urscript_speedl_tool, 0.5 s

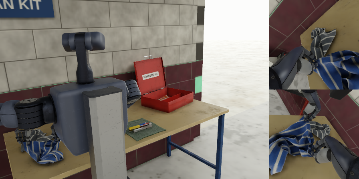R -498 615 1222, 1 100 -1, -90 1 43, 0, tips 16 47 121, 21 59 125, 4 54 124, -13 52 121, -28 54 109. L -672 614 1186, 0 100 0, 56 0 -83, 0, tips 16 -43 122, 21 -58 125, 4 -56 124, -12 -52 121, -27 -54 110. Base. Camera 697, -1 25 97, 100 4 0

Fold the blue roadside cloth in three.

speedl(in_tool([-0.040, 0.010, -0.113, 0.00, 0.00, -0.10]), a=5) # right
rq_move(255) # right
set_thumb([-0.001, 0.004, -0.001]) # right
set_index([0.000, 0.000, 0.000]) # right
set_middle([0.000, 0.000, 0.000]) # right
set_ring([0.000, 0.000, 0.000]) # right
set_little([0.000, 0.000, 0.000]) # right
speedl(in_tool([-0.007, 0.029, -0.114, 0.01, 0.00, 0.17]), a=5) # left
rq_move(255) # left
set_thumb([0.000, 0.000, 0.000]) # left
set_index([0.000, 0.000, 0.000]) # left
set_middle([0.000, 0.000, 0.000]) # left
set_ring([0.000, 0.000, 0.000]) # left
set_little([0.000, 0.000, 0.000]) # left
set_base([0.000, 0.000, 0.000])
